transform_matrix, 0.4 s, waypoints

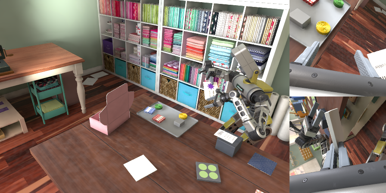R 324 -71 211, 7 85 -52, -4 -52 -85, 6. L 433 142 155, 63 -49 -60, -50 -85 17, 82. Base. Camera 1055 1435 962, -10 -87 -49, -99 10 2
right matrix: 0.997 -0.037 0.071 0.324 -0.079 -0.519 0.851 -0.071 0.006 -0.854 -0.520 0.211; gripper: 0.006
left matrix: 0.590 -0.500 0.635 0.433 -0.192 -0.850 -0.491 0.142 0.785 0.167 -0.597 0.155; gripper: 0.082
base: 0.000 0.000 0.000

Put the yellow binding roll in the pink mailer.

right matrix: 1.000 -0.003 0.007 0.301 -0.007 -0.531 0.847 -0.091 0.001 -0.847 -0.531 0.214; gripper: 0.000
left matrix: 0.640 -0.226 0.734 0.478 -0.048 -0.966 -0.255 0.128 0.767 0.128 -0.629 0.134
